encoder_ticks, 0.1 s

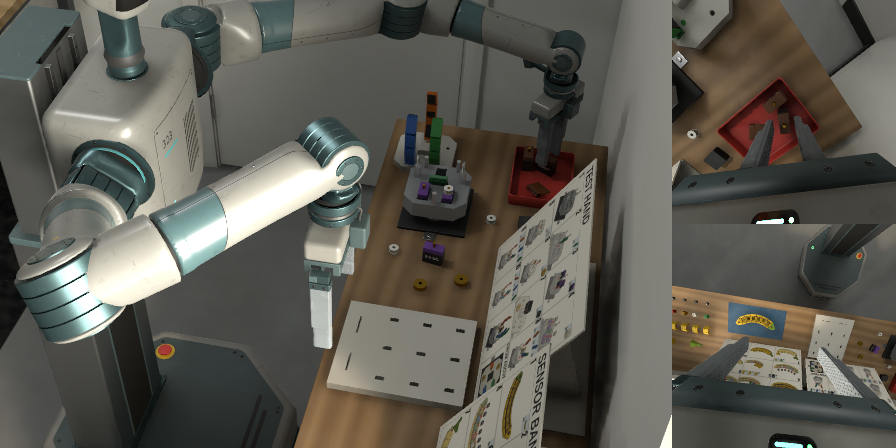R joints 147 56 -122 108 -57 98 -134, 484 -360 414, 0 0 -100, 0 100 0, 128. L joints 86 39 -98 46 95 -80 -24, 762 476 54, 0 0 -100, 51 86 0, 38. Torso joints 642. Base. Camera 702 -1270 1435, -17 71 -68, 98 22 -1
3723,2682,659,3277,1402,3162,520,128,3029,2488,930,2569,3129,1137,1778,38,642,0,0,2048

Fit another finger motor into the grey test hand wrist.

3722,2682,659,3278,1401,3161,520,128,3053,2511,931,2638,3123,1118,1836,39,643,0,0,2048
